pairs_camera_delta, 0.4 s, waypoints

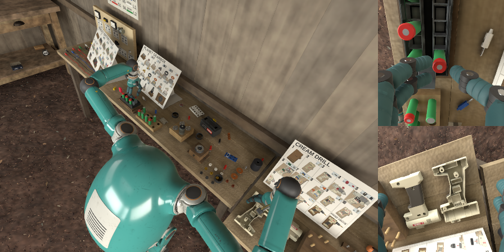R 299 361 883, -12 68 73, -51 -67 54, 126, tips 0 -75 146, 12 74 147, -12 74 147. L -367 -210 1489, -10 67 73, 70 -47 53, 21, tips 0 20 146, 12 -18 147, -12 -18 147. Base. Camera 1075, 11 -68 -73

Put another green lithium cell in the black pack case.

R: position x=+0 y=+0 z=+0 thumb thumb_x=+0 thumb_y=+0 thumb_z=+0 | L: position x=+29 y=+32 z=-55 rotation rx=-1.5 ry=+9.0 rz=+10.4 grip=-1 thumb thumb_x=+0 thumb_y=+0 thumb_z=+0 index index_x=+0 index_y=-1 index_z=+0 middle middle_x=+0 middle_y=-1 middle_z=+0 | base forward=+0 left=+0 turn_left=+0.0
